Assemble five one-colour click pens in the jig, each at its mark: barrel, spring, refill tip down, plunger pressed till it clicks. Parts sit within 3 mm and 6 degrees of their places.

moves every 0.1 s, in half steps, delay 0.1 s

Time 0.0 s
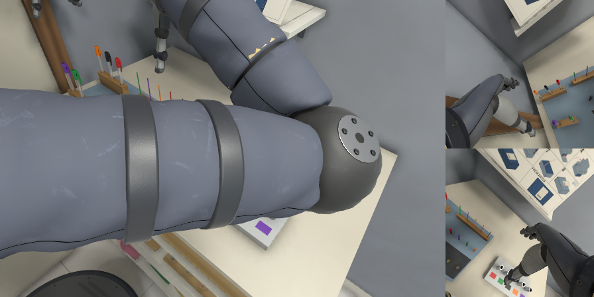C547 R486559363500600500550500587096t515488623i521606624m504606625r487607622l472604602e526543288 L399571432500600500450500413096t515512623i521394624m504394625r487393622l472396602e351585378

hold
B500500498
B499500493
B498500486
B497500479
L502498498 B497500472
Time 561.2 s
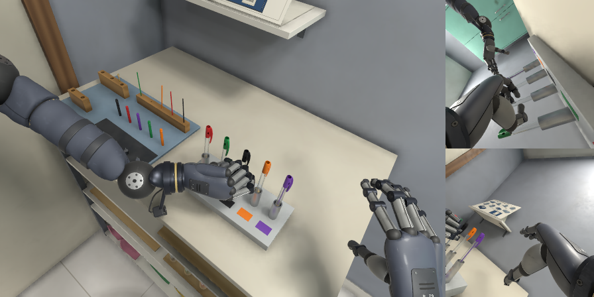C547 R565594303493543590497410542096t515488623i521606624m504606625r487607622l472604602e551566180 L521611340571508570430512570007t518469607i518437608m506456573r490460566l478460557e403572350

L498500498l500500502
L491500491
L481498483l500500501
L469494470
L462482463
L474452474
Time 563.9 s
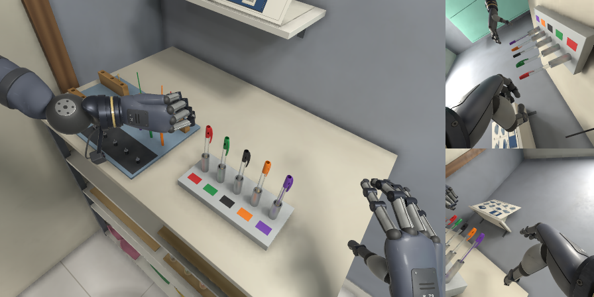C547 R565593303493543590497410542096t515488623i521606624m504606625r487607622l472604602e551566180 L485593368556521580417511555007t518469607i518437608m506456574r490460566l478460559e367550355

L433514581495486507500
L433514581493486507500
L433514581493486505500
L433514583495486505500
L433516583495486507500
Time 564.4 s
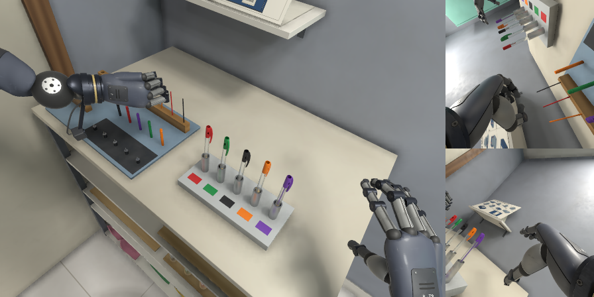C547 R565593303493543590497410542096t515488623i521606624m504606625r487607622l472604602e551566180 L467598390544529585410508543007t518469607i518437608m506456574r490460566l478460559e355544351

L433516581495486507500e483482492
L431514581495486507500
L433514581493486507500
L433516581493486505500
L433516581495486505500
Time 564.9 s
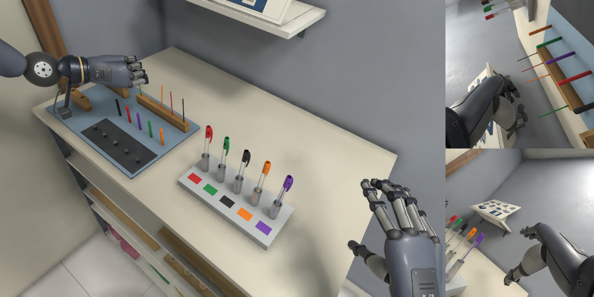C547 R565594303493543590497410542096t515488623i521606624m504606625r487607622l472604602e551566180 L448602412531535588405504531007t518469607i518437608m506456574r490460566l478460559e351541348

L433514581495486507500
L435516578493486507500
L449532564495488505500
L464548546496492503500
L479548525
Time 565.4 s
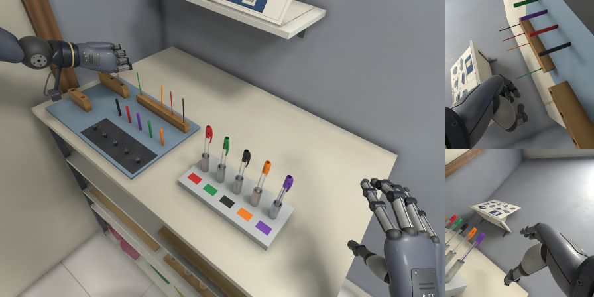C547 R565593303493543590497410542096t515488623i521606624m504606625r487607622l472604602e551566180 L431608433518541589402501519007t518469607i518437608m506456574r490460566l478460559e352541349

L490536512500498500500
L496520503500498500500
L498506500
hold
hold
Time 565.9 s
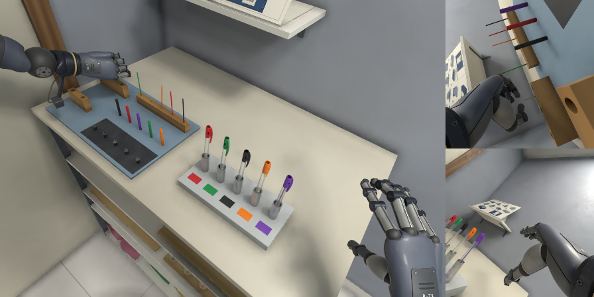C547 R565594303493543590497410543096t515488623i521606624m504606625r487607622l472604602e551566180 L428616436516542589402500517007t518469607i518437608m506456574r490460566l478460559e356544351

L500510500
L500518498
L500522498
L500522498
hold
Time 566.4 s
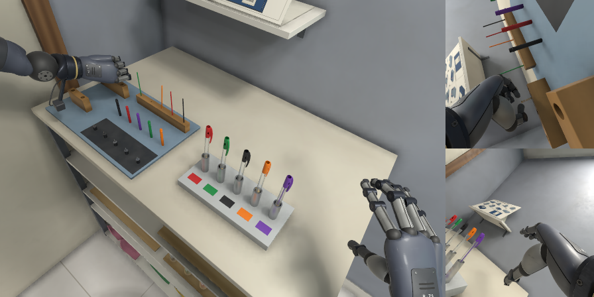C547 R565594303493543590497410543096t515488623i521606624m504606625r487607622l472604602e551566180 L428619436516542589402500517007t518469607i518437608m506456574r490460566l478460559e358546351

hold
L500500500
Lt500496500i501505500
Lt500495500
Li501506500
Li500506500
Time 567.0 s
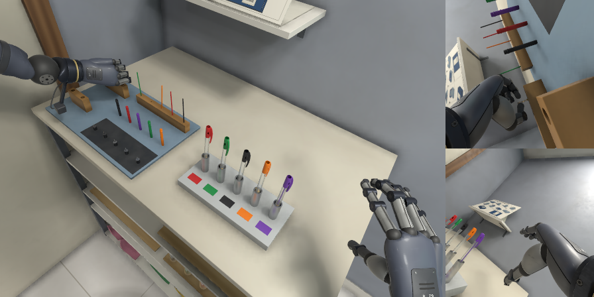C547 R565594303493543590497410542096t515488623i521606624m504606625r487607622l472604602e551566180 L428620436516542589401500517002t518466607i519441608m506456574r490460566l478460559e358547352

Li500506500
Lt500499499i501505499
Lt500497500
hold
Lt500500499
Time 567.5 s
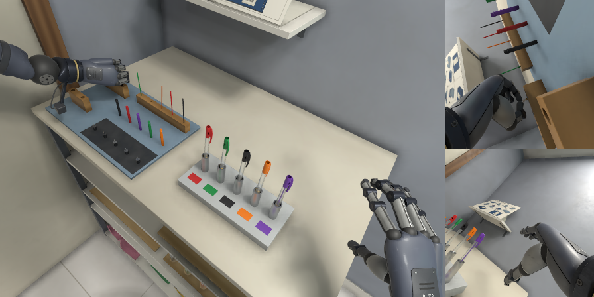C547 R565594303493543590497410542096t515488623i521606624m504606625r487607622l472604602e551566180 L428620436516542589401500517000t518462607i520448608m506456574r490460566l478460559e358547352

Lt500500498i500502498m500500498r500500498l501500499
Lt500498498i500503498m500500497r500500497l501500498
L500494500t500498499i500503499m500500497l500500497
L500488500m500500498r500500497
L500478500
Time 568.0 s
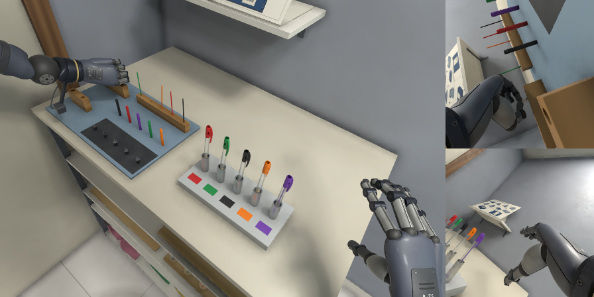C547 R565594303493543590497410542096t515488623i521606624m504606625r487607622l472604602e551566180 L428620436516542589401500517000t518463606i519449608m507456571r490460564l479460557e358546352

L500476500
L500482500
hold
hold
hold
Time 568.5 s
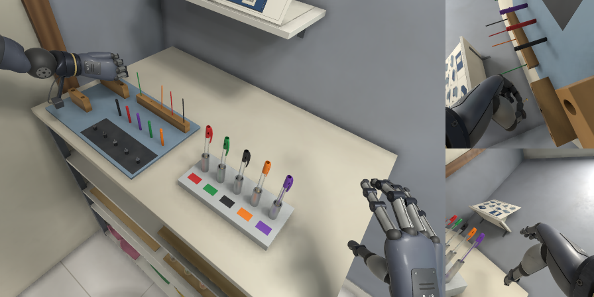C547 R565593303493543590497410542096t515488623i521606624m504606625r487607622l472604602e551566180 L428616436516542589401500517000t518463606i519449608m507456570r490460562l479460556e356544351

L502480498
L509460491500502500500
L526452472502506500500
L546458453504510497500
L558468439506516497500e489490496
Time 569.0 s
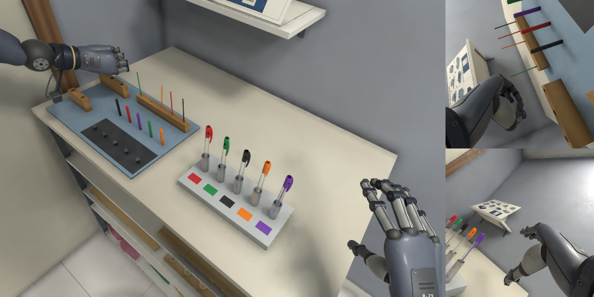C547 R565593303493543590497410542096t515488623i521606624m504606625r487607622l472604602e551566180 L432608432518541589402500520000t518463606i519449608m507456570r490460562l479460556e353542350

L566478430506518497500
L570482427505520495500
L570484425505520495500
L570484427507520495500
L572482427505518495500
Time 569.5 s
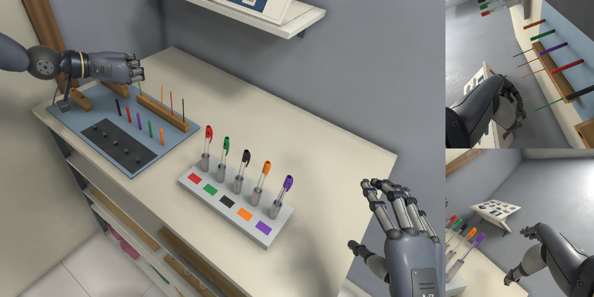C547 R565594303493543590497410542096t515488623i521606624m504606625r487607622l472604602e551566180 L450602413535536587407502536000t518463606i519449608m507456570r490460562l479460556e352541349

L574484424506518497500
L572484425506520497500
L572482427507520495500e524510513
L572482427505520495500e531510516
L572482427505518495500e531510516
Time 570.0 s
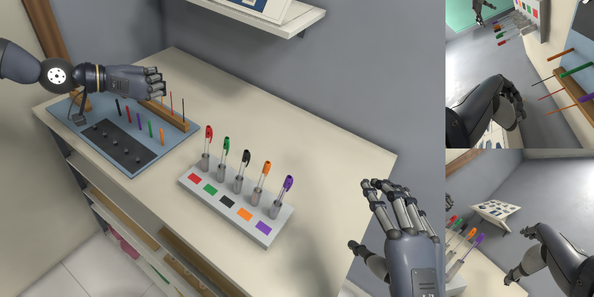C547 R565593303493543590497410542096t515488623i521606624m504606625r487607622l472604602e551566180 L470597393550529581415503552000t518463606i519449608m507456570r490460562l479460556e356545351

L570484427505518495500e537512517
L570484427505520495500
L572482427508520497500
L572484427508520497500
L572484427505520495500
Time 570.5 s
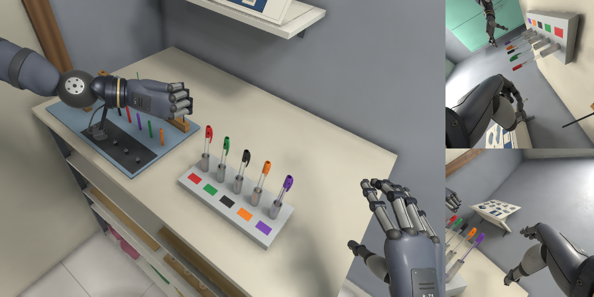C547 R565593303493543590497410542096t515488623i521606624m504606625r487607622l472604602e551566180 L490593373565523573425503566000t518463606i519449608m507456570r490460562l479460556e366548355

L572486427505520495500e559510518
L572488427505520495500
L572492429506518497500
L570498427506518497500
L565498434505516495500e567516504
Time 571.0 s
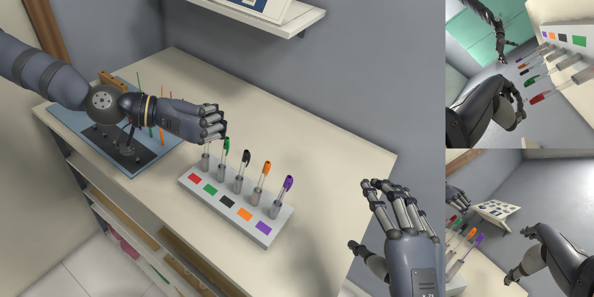C547 R565594303493543590497410543096t515488623i521606624m504606625r487607622l472604602e551566180 L509590353577517561438501578000t518463606i519449608m507456570r490460562l479460556e383552359

L554500441504514497500
L540500458504512497500
L526500472
L512500488502504500500
L503498495500502500500
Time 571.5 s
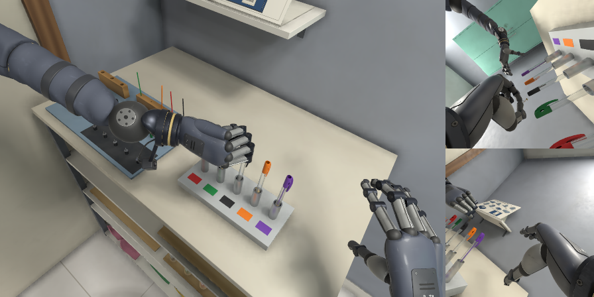C547 R565594303493543590497410542096t515488623i521606624m504606625r487607622l472604602e551566180 L521590340584513553446500584000t518463606i519449608m507456570r490460562l479460556e397555359

hold
hold
L499504496504500499500
L499510492506500501500
L499514492
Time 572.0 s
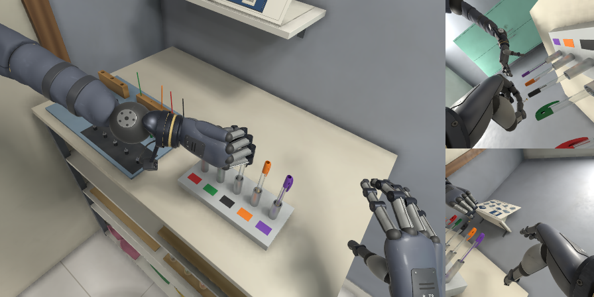C547 R565594303493543590497410542096t515488623i521606624m504606625r487607622l472604602e551566180 L521590340584512553447499585000t518463606i519449608m507456570r490460562l479460556e397556359

L497514496
L496514501
L496510503
L496506503
hold
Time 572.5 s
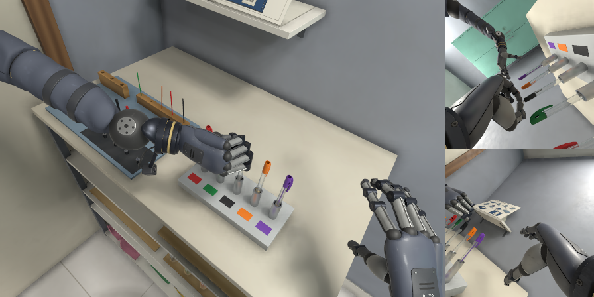C547 R565593303493543590497410542096t515488623i521606624m504606625r487607622l472604602e551566180 L521594339584512553447498585000t518463606i519449608m507456570r490460562l479460556e397558358

hold
hold
Li500501500m500500499
hold
Lr499500501
Lm500500501
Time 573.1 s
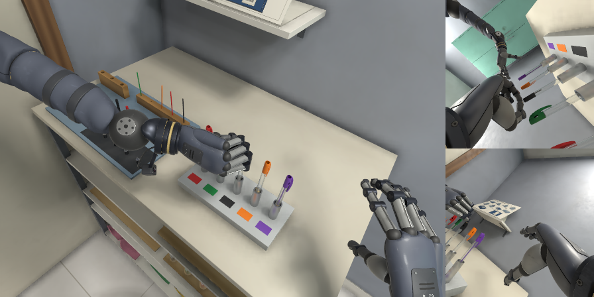C547 R565594303493543590497410542096t515488623i521606624m504606625r487607622l472604602e551566180 L521594340584512553447498584000t518463606i519449608m507456570r490460562l479460556e396558358

Lr500500501l500500501
Lt500499500
Lm500500501r500500501
L500500500
hold
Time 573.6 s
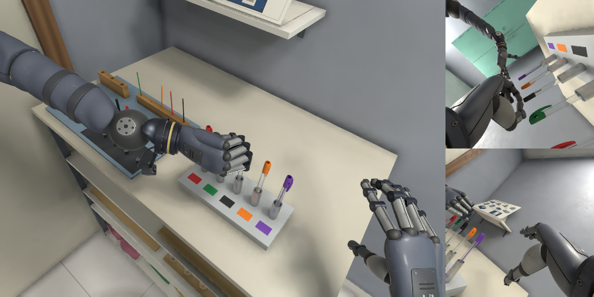C547 R565594303493543590497410542096t515488623i521606624m504606625r487607622l472604602e551566180 L521594340584512553447498584000t517463606i519449609m507456571r490460563l478460557e396558358

Ll501500501
Lm499500501
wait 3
L502500500
hold
hold
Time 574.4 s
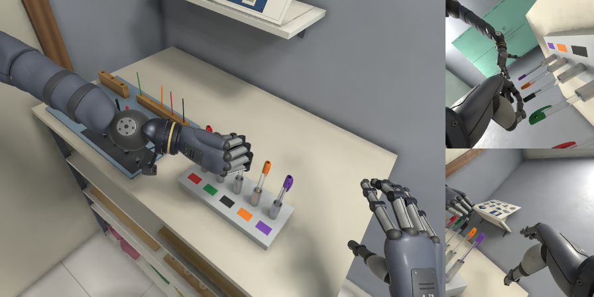C547 R565594303493543590497410542096t515488623i521606624m504606625r487607622l472604602e551566180 L521594340584512553447498584000t517463606i519449609m506456572r490460564l479461558e397558358

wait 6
L498500500
hold
Li500501499
hold
hold
hold
hold
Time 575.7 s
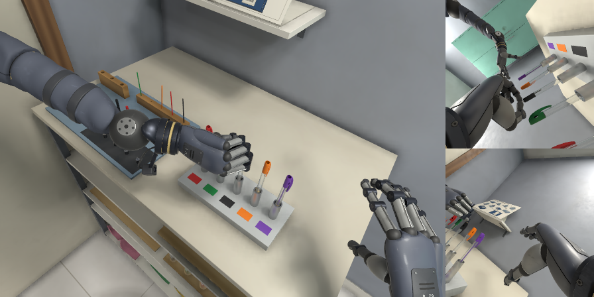C547 R565594303493543590497410542096t515488623i521606624m504606625r487607622l472604602e551566180 L521594340584512553447498584000t517463606i519449608m506456572r490460564l479461558e397558358

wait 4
Lt500501500i500501500
Lt500502500i500498500
Lt500503500i500497500
Lt500506500i499490500
Li499491500m500500501r500500501l500500501
Lt500501500m500500502r500500502
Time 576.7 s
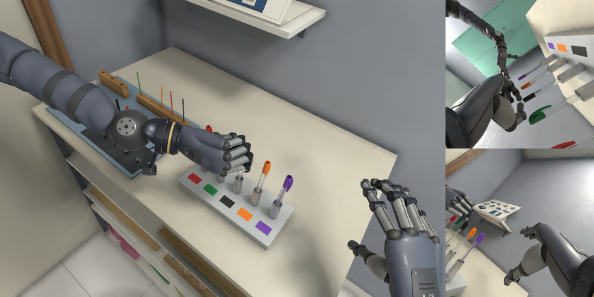C547 R565594303493543590497410542096t515488623i521606624m504606625r487607622l472604602e551566180 L521594340584512553447498584001t517466606i519445608m506456572r490460564l479461558e397558358

Lt500499500l500500501
hold
hold
R500490500496500501500
R500478498490500499500
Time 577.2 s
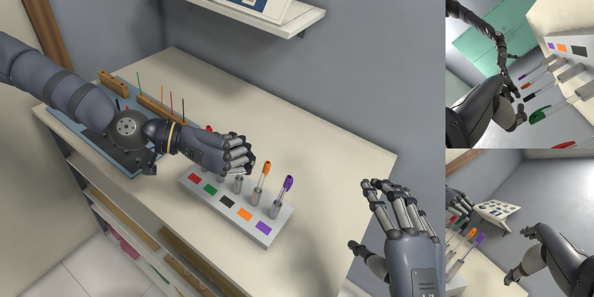C547 R565594303493543590497410542096t515488623i521606624m504606625r487607622l472604602e551566180 L521594340584512553447498584005t517468606i518438608m506456574r490460566l479461559e397558358

R502464498481500497500 L500498498
R500452498473500498500
R499446496469500498500
R499448496471500498500
R500458498477500497500 Li500500499
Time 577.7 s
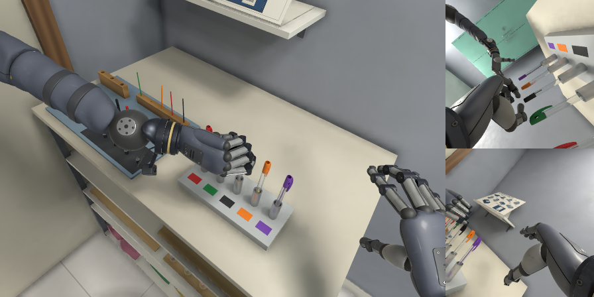C547 R565584302494559581496419559096t515488623i521606624m504606625r487607622l472604602e556552176 L521594339584512553447498584005t517467606i518438608m506456574r490460566l479461559e397558358

R500472498486500498500
R502488498494500499500
hold
R500500500 L500500500
hold
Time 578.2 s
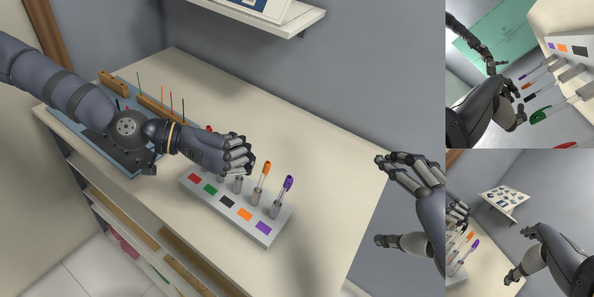C547 R565578301495568573495427568096t515488623i521606624m504606625r487607622l472604602e558542175 L521594339584512553447498584005t517468606i518438607m506456574r490460566l479461559e397558358

L498498502
L495490505
L490480514500498500500
L476484532498488500500e479476509
L461494552498480500500e467478507
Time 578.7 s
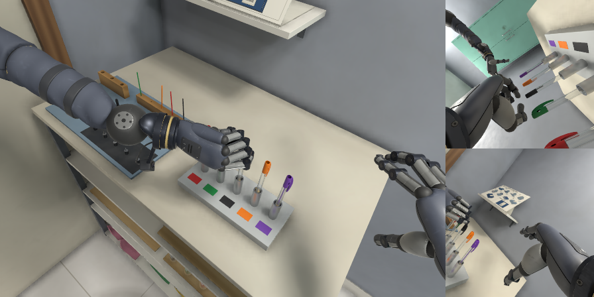C547 R565578301495568573495427568096t515488623i521606624m504606625r487607622l472604602e558542175 L518591343582512556444498583005t517468606i518438607m506456574r490460566l479461559e394555359

L448502570498474500500e454482503
L439502582498472500500e447482500
L438502586498470500500
L438502584496470501500
L439504582496472501500
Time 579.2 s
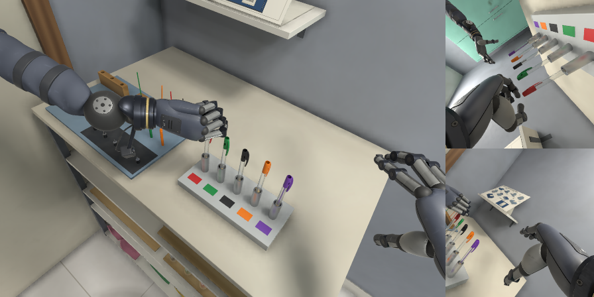C547 R565578301495568573495427568096t515488623i521606624m504606625r487607622l472604602e558542175 L504591362567514573426499568005t517468606i518438607m506456574r490460566l479461559e384551360

L441508581498474500500e459486494
L441518581498472500500
L443528581498470500500
L443538579496472503500
L445540579498472502500
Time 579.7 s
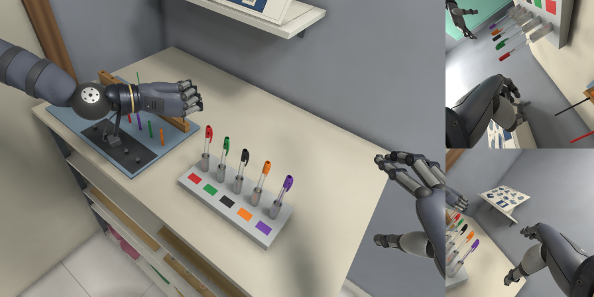C547 R565578301495568573495427568096t515488623i521606624m504606625r487607622l472604602e558542175 L486597387544517588410500545005t517468606i518438607m506456574r490460566l479461559e372550357

L448536572498474500500e493502497
L455532563498478500500e496500499
L467520547498484500500e495504497
L478514530498490500500
L490506514500494500500
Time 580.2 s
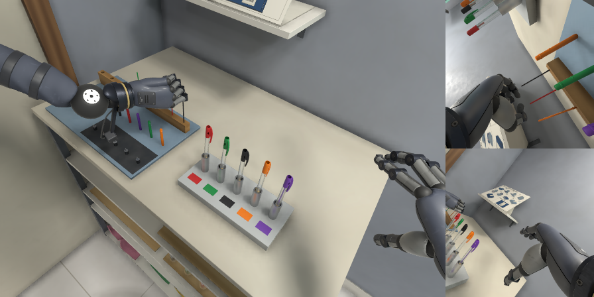C547 R565578301495568573495427568096t515488623i521606624m504606625r487607622l472604602e558542175 L475604402529519594404501529005t517468606i518438607m506456574r490460566l479461559e371551356

hold
hold
hold
L500500500
L500504502
L499512504498500502500
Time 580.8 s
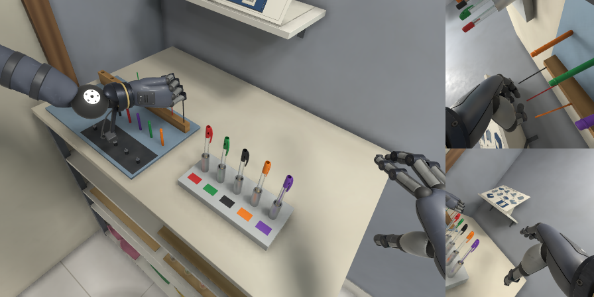C547 R565578301495568573495427568096t515488623i521606624m504606625r487607622l472604602e558542175 L474605403527518595404501527005t517468606i518438607m506456574r490460566l479461559e371552356

L499518504
L499520504
L500516502
hold
hold
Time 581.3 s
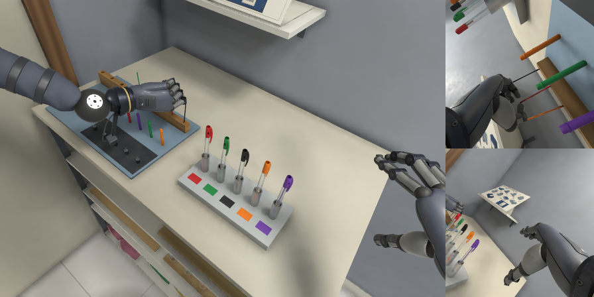C547 R565578301495568573495427568096t515488623i521606624m504606625r487607622l472604602e558542175 L474609404527519594404500527005t517468606i518438607m506456574r490460566l479461559e372553356

hold
Lt500495500i500504500
hold
Li500505500
Li500505500
Li500505500
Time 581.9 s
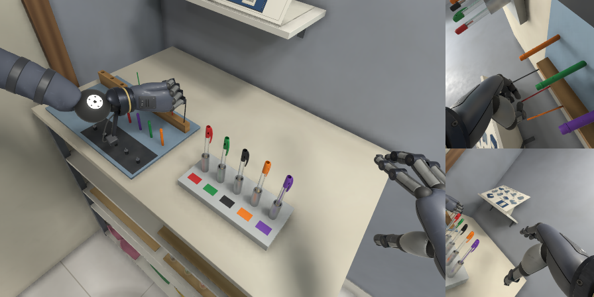C547 R565578301495568573495427568096t515488623i521606624m504606625r487607622l472604602e558542175 L474609404527519594404500527000t517463606i518442608m506456574r490460566l479461559e372554355

Lt500499500i501505500
Lt500498500m500500501
Lt500496500
Lt500496500
Lt500500499
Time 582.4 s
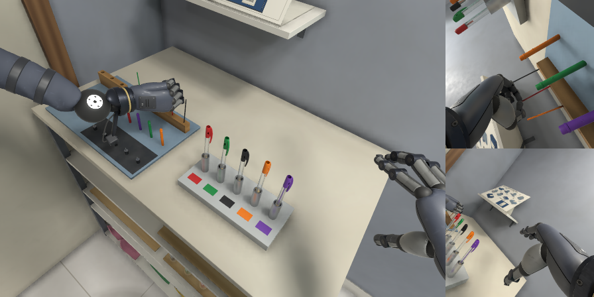C547 R565578301495568573495427568096t515488623i521606624m504606625r487607622l472604602e558542175 L474609404527519594404500527000t517461607i519448608m506457574r490460566l479461559e372554355

Lt500499498i500503498m500500498r500500499l500500499
Lm500500497r500500498l500500498
Lm500500497r500500497
L500498498m500500497l501500498
L499496496r500499498
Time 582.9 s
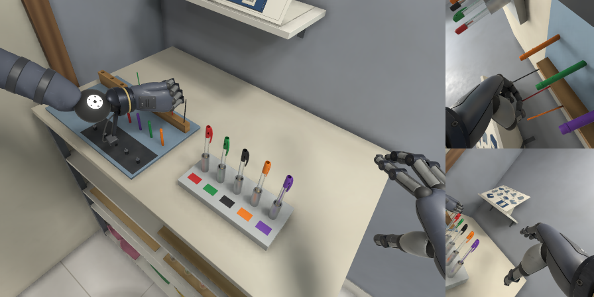C547 R565578301495568573495427568096t515488623i521606624m504606625r487607622l472604602e558542175 L474609404527519594404500527000t517461606i519448608m506456572r490460564l478461557e372554355

L500484498
L500468500
L500450500
L500438500
L503426495500502500500e483458507
